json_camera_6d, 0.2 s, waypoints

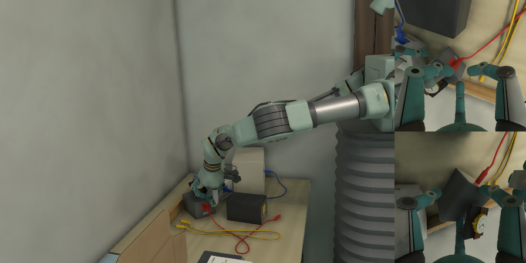R 34 242 1330, -30 95 2, -80 -24 -55, 84, tips 0 -49 147, 47 21 146, -43 24 146. L 43 244 1231, -5 83 56, 31 54 -78, 29, tips 0 23 133, 19 -12 133, -19 -11 133. Base. Camera 625, -8 -97 -24
{"right": {"position": [0.034, 0.242, 1.330], "rotation": [0.514, 0.183, -0.838, -0.803, -0.240, -0.545], "gripper": 0.084, "thumb": [0.000, -0.049, 0.147], "index": [0.047, 0.021, 0.146], "middle": [-0.043, 0.024, 0.146]}, "left": {"position": [0.043, 0.244, 1.231], "rotation": [0.948, -0.135, 0.287, 0.313, 0.545, -0.778], "gripper": 0.029, "thumb": [0.000, 0.023, 0.133], "index": [0.019, -0.012, 0.133], "middle": [-0.019, -0.011, 0.133]}, "base": [0.000, 0.000, 0.000]}

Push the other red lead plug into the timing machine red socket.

{"right": {"position": [0.031, 0.250, 1.337], "rotation": [0.520, 0.158, -0.840, -0.809, -0.227, -0.543], "gripper": 0.068, "thumb": [0.000, -0.048, 0.146], "index": [0.009, 0.036, 0.138], "middle": [-0.043, 0.026, 0.148]}, "left": {"position": [0.079, 0.238, 1.223], "rotation": [0.986, -0.041, 0.159, 0.156, 0.534, -0.831], "gripper": 0.029, "thumb": [0.000, 0.023, 0.133], "index": [0.019, -0.012, 0.132], "middle": [-0.019, -0.011, 0.133]}, "base": [0.000, 0.000, 0.000]}
